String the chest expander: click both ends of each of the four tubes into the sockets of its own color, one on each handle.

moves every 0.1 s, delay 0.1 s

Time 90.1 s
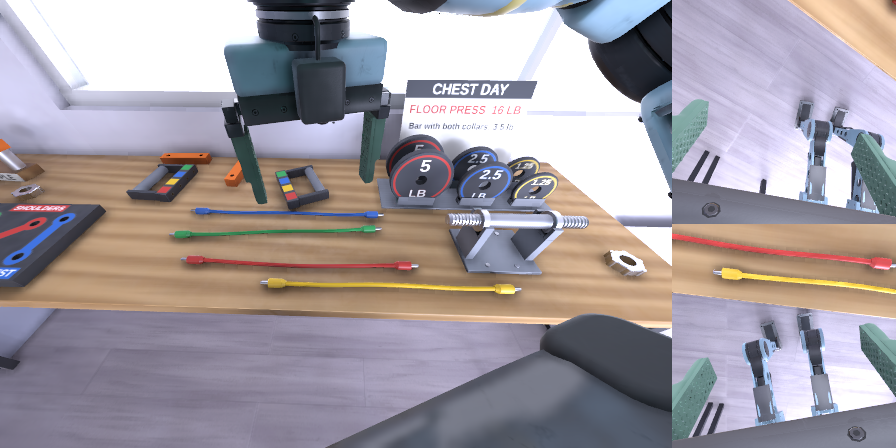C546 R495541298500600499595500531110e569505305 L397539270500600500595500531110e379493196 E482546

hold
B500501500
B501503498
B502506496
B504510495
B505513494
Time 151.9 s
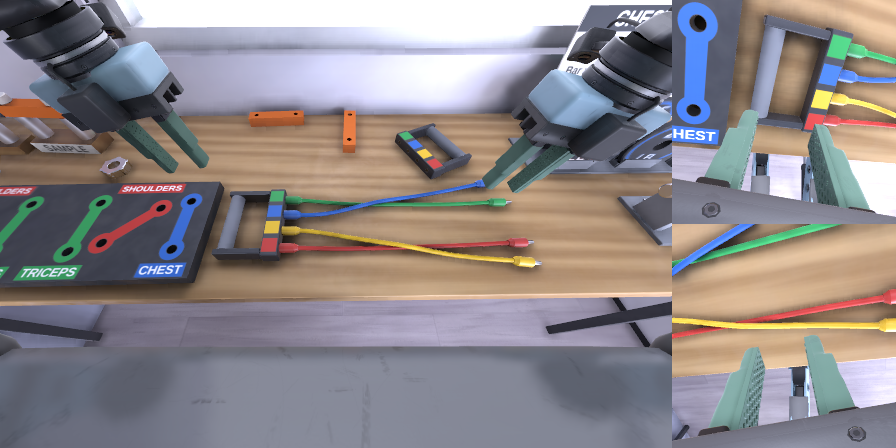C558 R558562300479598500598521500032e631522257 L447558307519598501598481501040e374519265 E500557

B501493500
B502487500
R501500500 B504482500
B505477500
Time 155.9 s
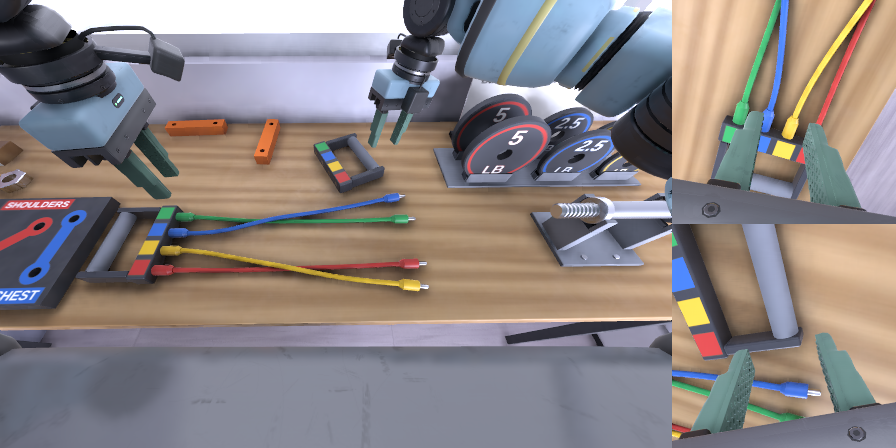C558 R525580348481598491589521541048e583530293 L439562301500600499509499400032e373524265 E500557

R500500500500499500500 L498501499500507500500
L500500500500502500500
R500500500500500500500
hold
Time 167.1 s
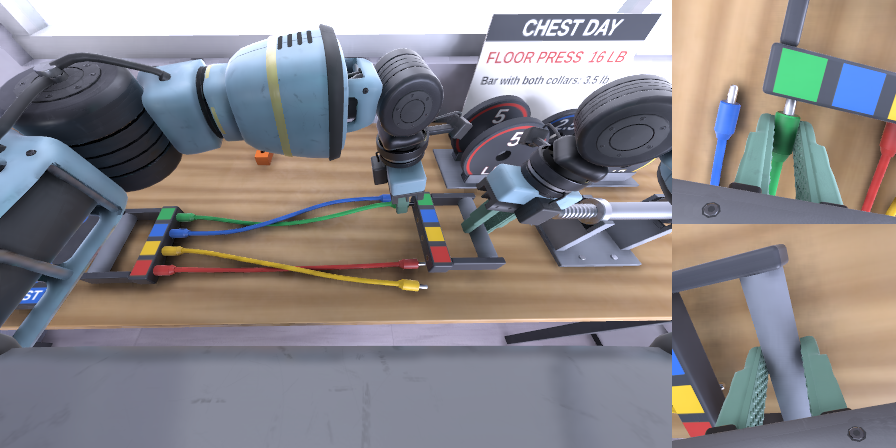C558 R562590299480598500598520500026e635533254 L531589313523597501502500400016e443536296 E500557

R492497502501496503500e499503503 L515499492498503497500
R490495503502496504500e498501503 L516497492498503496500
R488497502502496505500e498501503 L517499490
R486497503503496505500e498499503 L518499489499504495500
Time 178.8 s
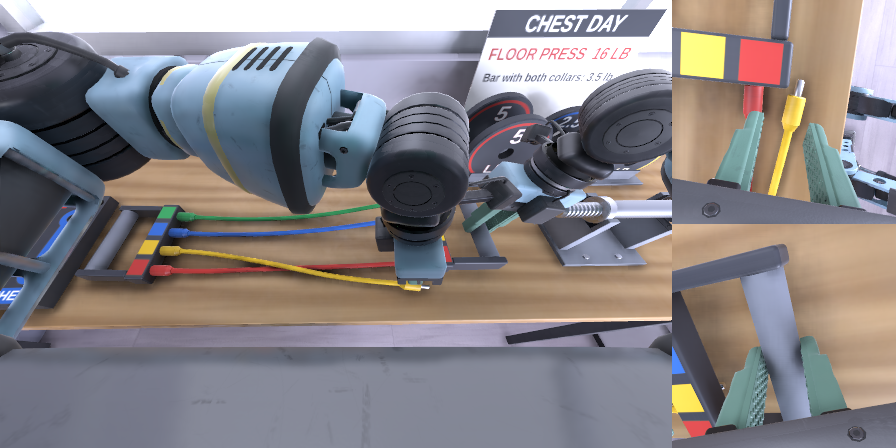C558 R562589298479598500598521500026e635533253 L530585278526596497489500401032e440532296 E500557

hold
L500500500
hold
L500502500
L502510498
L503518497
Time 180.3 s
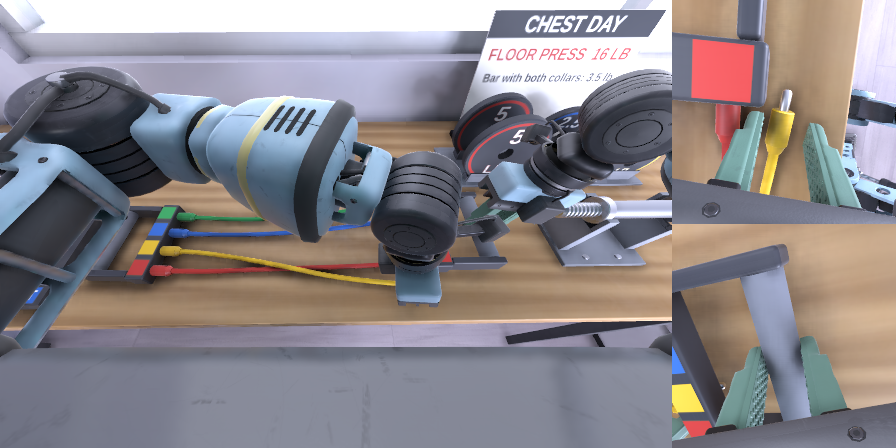C558 R562589298480598500598520500026e635533253 L532595275526596497488500401032e443538296 E500557

L500505500
L500505500
L500505499
L500505499
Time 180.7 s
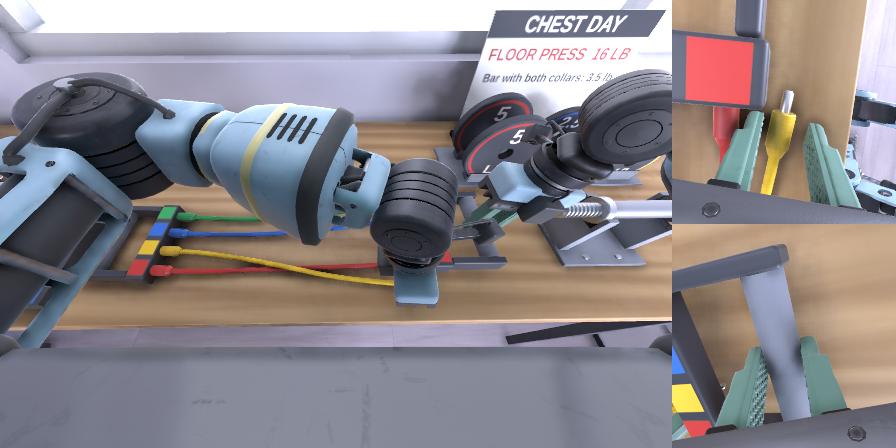C558 R562589298480598500598520500026e635533253 L532597276526596497488500401032e443539296 E500557

L500505500
L500504500
L500500500
hold
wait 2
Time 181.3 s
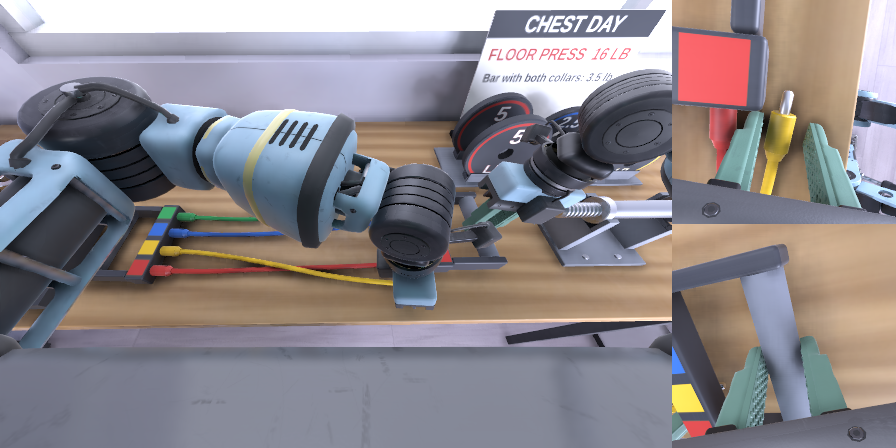C558 R562589298480598500598520500026e635533253 L532598275526596497488500401032e443540296 E500557

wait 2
L500500501500500501468
L500500502
L500500501500499500500
hold
L500500500500500500500
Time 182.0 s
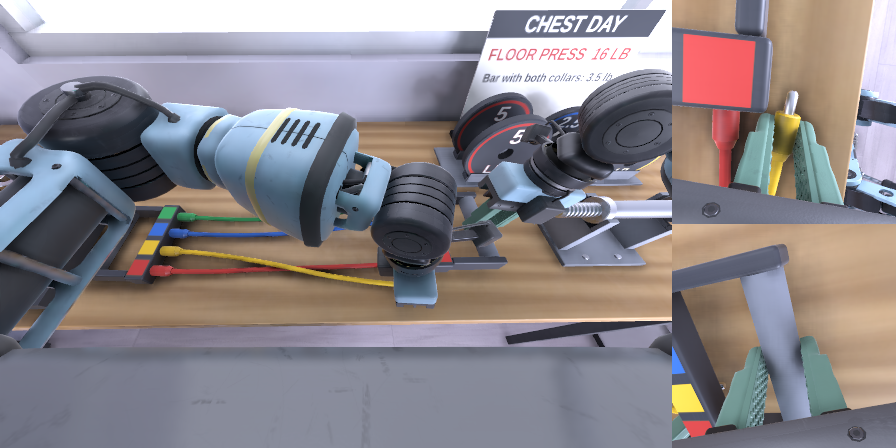C558 R562589298480598500598520500026e635533253 L532598276526597497489500401016e443540296 E500557

hold
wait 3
L498491500
L495481500
L491469500
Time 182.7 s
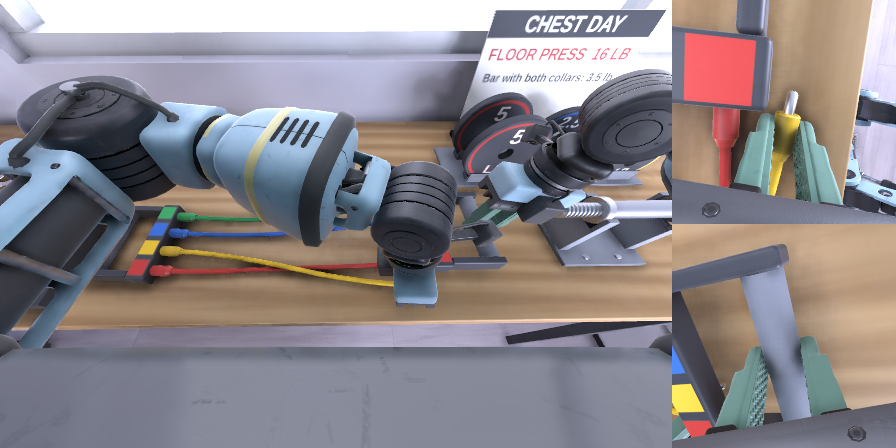C558 R562589298479598500598521500026e635533253 L532597276526597497489500401016e443539296 E500557

L490462504500499500500
L491469519500496500500
L494483534500494501500e490489499
L497498540500493501500
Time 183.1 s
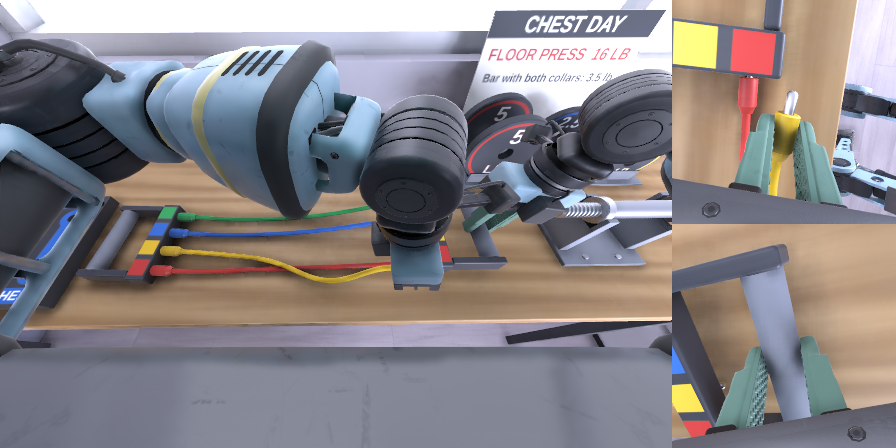C558 R562589298479598500598521500026e635533253 L528583279526597498492500400016e438533296 E500557

L499508537500493501500
L501515521500496500500
L503516507
L502511500
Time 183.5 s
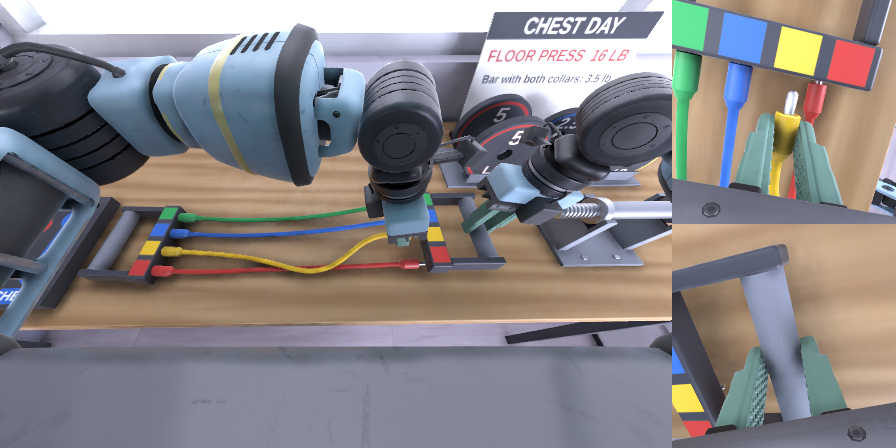C558 R562589299480598500598520500026e635534253 L527586294525597499500499400016e437535296 E500557

hold
hold
L500500500
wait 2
L502501500500499500500
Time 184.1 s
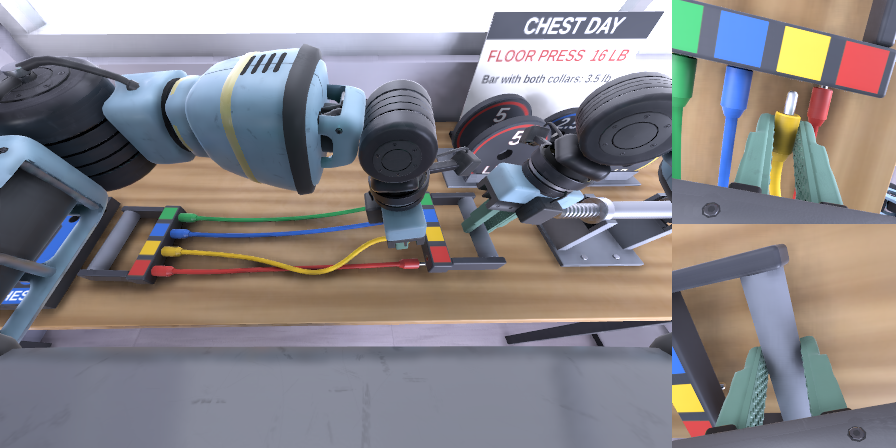C558 R562589299480598500598520500026e635534253 L528589294525597500500500400016e437536297 E500557

L504501500
L506501500500499500500
L507500500
L507500500
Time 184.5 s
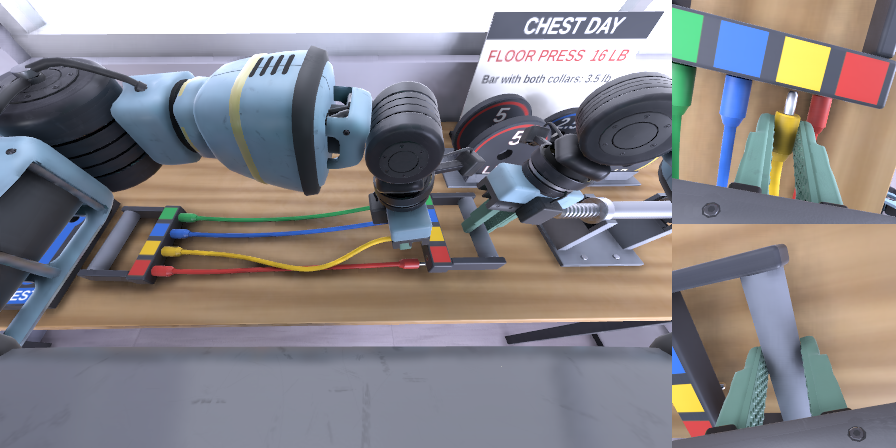C558 R562589299480598500598520500026e635534253 L530589294525597500502500400016e439537297 E500557

L506500500
R499499500 L504500500500500499500
hold
hold
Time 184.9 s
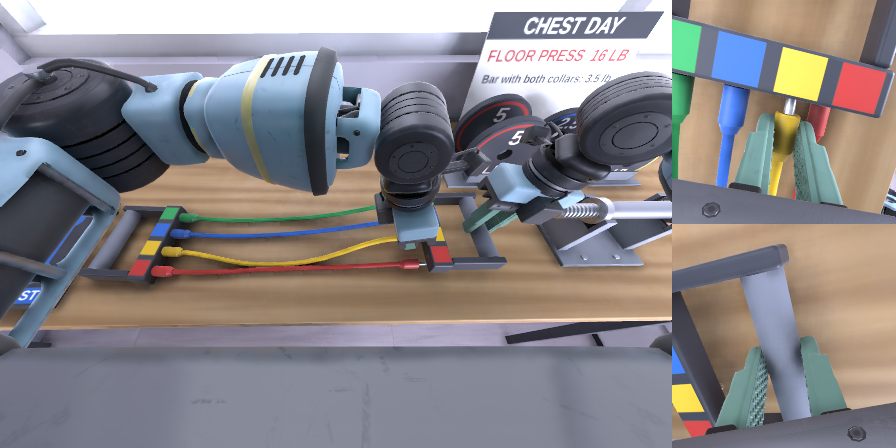C558 R562589299480598500598520500026e635533253 L531589294525597500502500400016e441537296 E500557

hold
R495499499500500503500 L506498499501500498500
R493499498 L510498499501500497500
R492498498499501504500 L513497499
R490498498 L513497499500501496500
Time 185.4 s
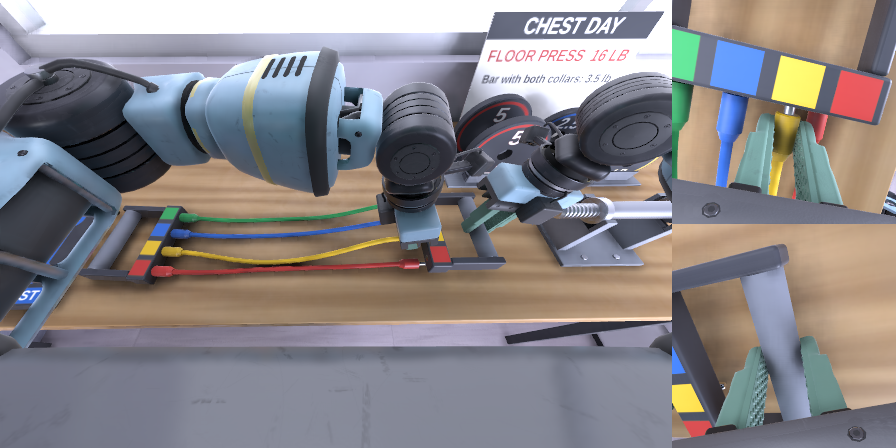C558 R562589299479598500598521501026e635534253 L533589294526597501502500400016e441537296 E500557

R488498498499500505500 L514497499
R487498498 L513497499
R489499498500501505500 L512498499501500495500
hold
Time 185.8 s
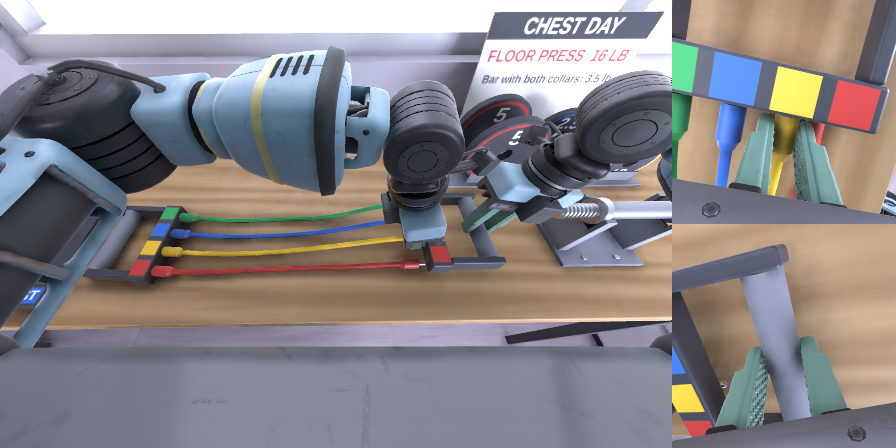C558 R562589298479598499598521500026e635534254 L534589294525597500501500400016e443537296 E500557

R492499498500501503500 L508499500500500497500
R496500499500500502500 L504500500500500498500e501497500
R499500500501500501500 L501501501500499500500
R502500501501500500500 L499501501
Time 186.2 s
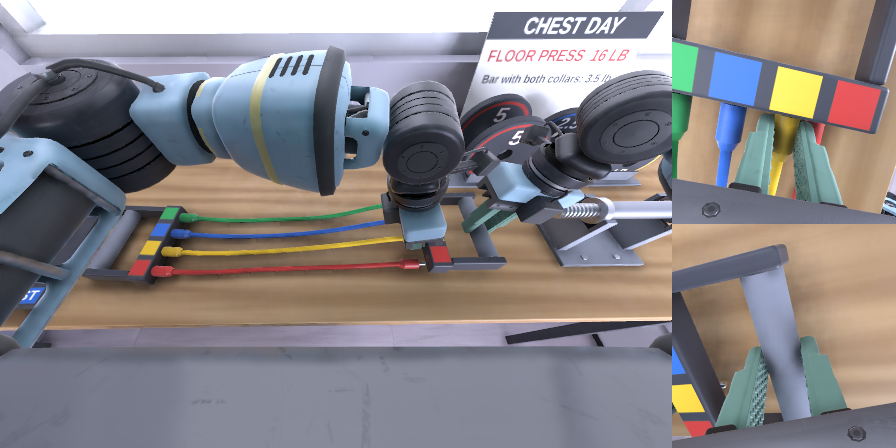C558 R562589298479598500598521500026e635534254 L534589294526597501501500400016e443536296 E500557

R503500501 L497501501499500501500
R504500501500500499500 L496502500499499502500
L496501500
hold
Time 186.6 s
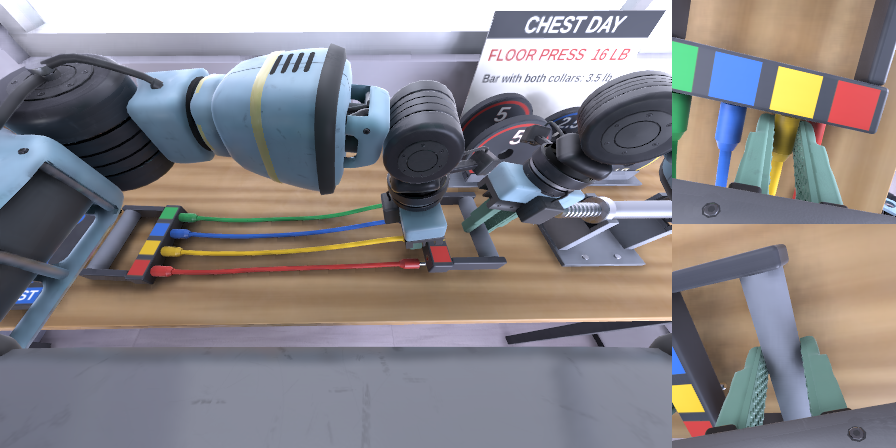C558 R562589299479598500598521500026e635534253 L534589294526597500502500400016e443536296 E500557

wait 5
R502499500500500500500 L498500500500500501516
R501499500 L500500500
R500499499 L500500500500500500500
R499499499500500501500 L500498500
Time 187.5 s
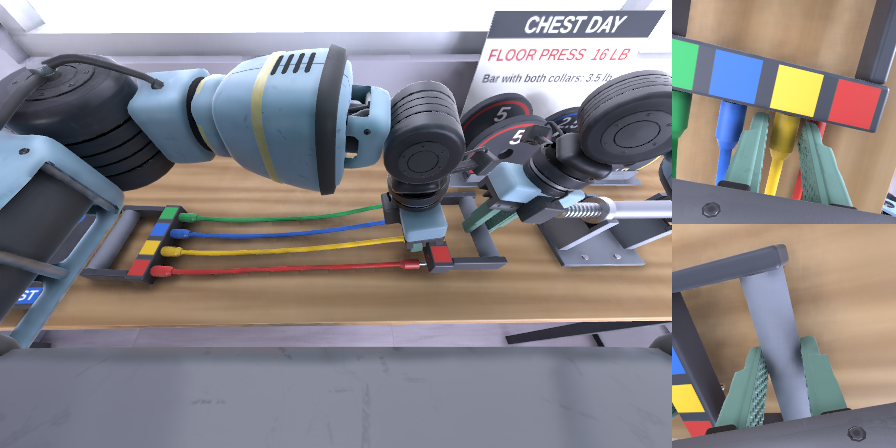C558 R562589299480598500598520501026e635534253 L534589294525597500502500400032e443536296 E500557

L497490500
R500499500 L495483499
L493486491500501500500
R500499501 L493493483
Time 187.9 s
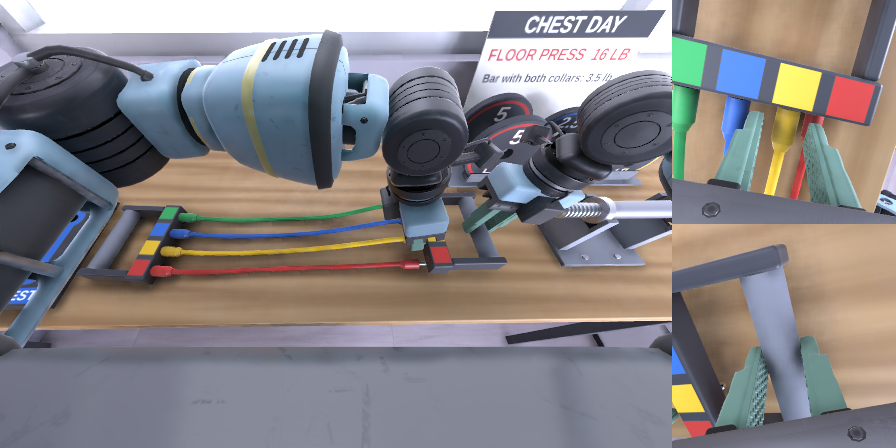C558 R562589298480598500598520501026e635534253 L533585294526597500502500400032e442534296 E500557

R501499504 L494503481
R501499507 L497509485
R501499508501501500500 L499508491
R501499507
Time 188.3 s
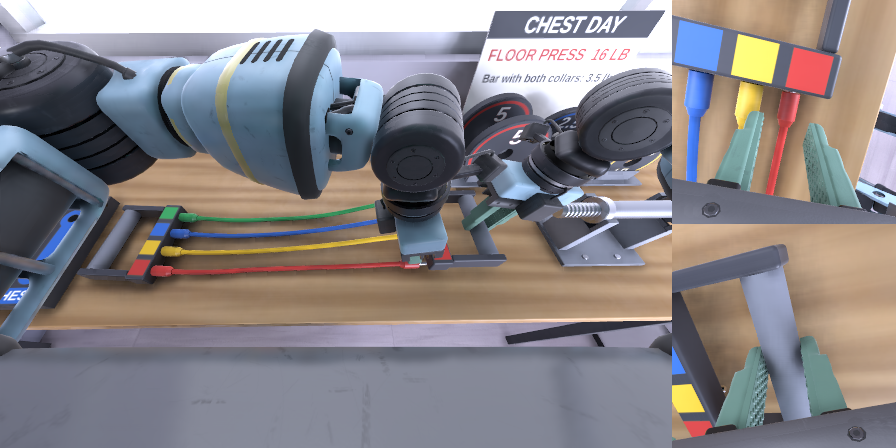C558 R562589300480598500598520501026e635534254 L530585287526597500501500400032e440534296 E500557

R500499504
L500500500
hold
hold
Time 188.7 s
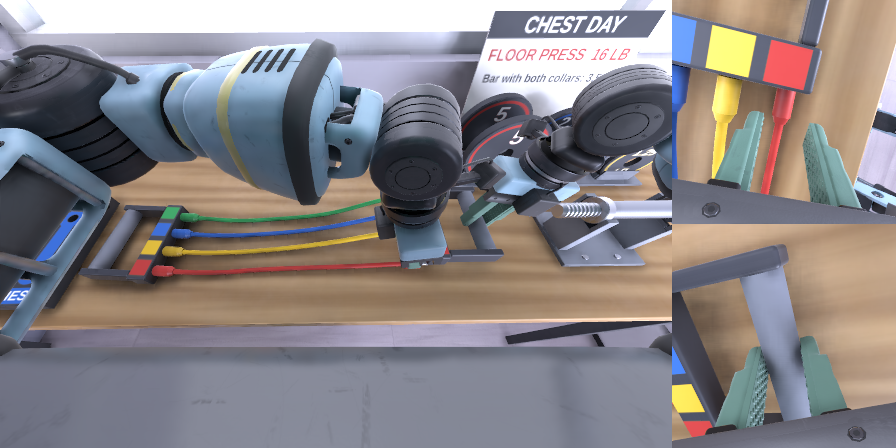C558 R562589302480598501598520500026e634534255 L530586286526597500501500400032e440534296 E500557

hold
L502508500
L505516500e506504500
L507521500500499500500e508507500
L507523500
